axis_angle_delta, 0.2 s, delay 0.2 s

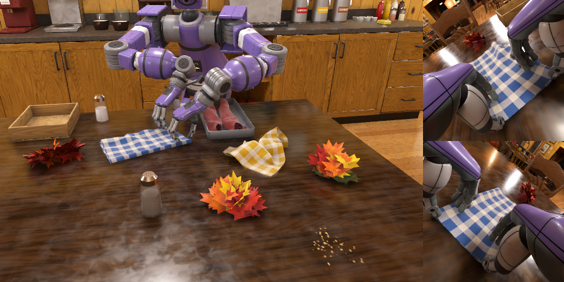R 532 42 780, 9 3 -100, 88 -48 6, 31, tips 15 24 124, 21 70 125, 4 70 125, -12 70 122. L 609 121 779, -3 -9 -100, -53 85 -6, 31, tips 15 -24 124, 21 -70 126, 4 -70 125, -13 -70 122. Base. Camera 1579 467 1258, -87 -22 -44, -25 97 0

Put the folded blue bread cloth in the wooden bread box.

right position: 0.0 0.0 -0.8; rotation: 0.71 -0.65 -0.26 0.1; gripper: 3.1; thumb: 0.0 0.0 0.0; index: 0.0 0.0 0.0; middle: 0.0 -0.1 0.0; ring: 0.0 0.0 0.0
left position: 0.0 0.0 -0.8; gripper: 3.1; thumb: 0.0 0.0 0.0; index: 0.0 0.0 0.0; middle: 0.0 0.0 0.0; ring: 0.0 0.0 0.0
base: 0.0 0.0 0.0
